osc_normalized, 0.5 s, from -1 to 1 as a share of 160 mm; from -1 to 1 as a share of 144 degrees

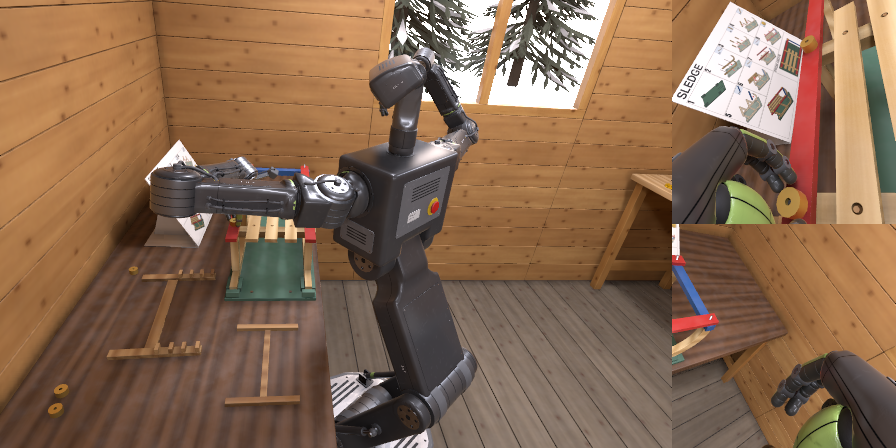R 360 -403 479, 0 0 -100, 98 -18 0, 34, tips 15 22 125, 24 71 126, 6 72 126, -10 40 66, -22 39 60. L 433 217 221, 0 0 -100, -98 18 0, 31, tips 15 -24 124, 24 -70 125, 6 -70 126, -10 -41 65, -21 -39 59. Base. Camera -521 816 831, 59 -65 -48, -71 -70 7

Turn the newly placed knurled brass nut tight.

[0.003, -0.007, -0.003, 0.000, 0.000, 0.000, 0.28, 0.000, 0.000, 0.000, 0.000, 0.000, 0.000, 0.000, 0.000, 0.000, 0.000, 0.000, 0.000, 0.000, 0.000, 0.000, 0.011, 0.000, 0.002, -0.002, 0.002, 0.397, 0.39, -0.002, -0.018, 0.000, 0.002, 0.016, 0.000, 0.000, 0.016, 0.000, 0.000, 0.000, 0.000, 0.000, 0.000, 0.000, 0.000, 0.000, 0.000]
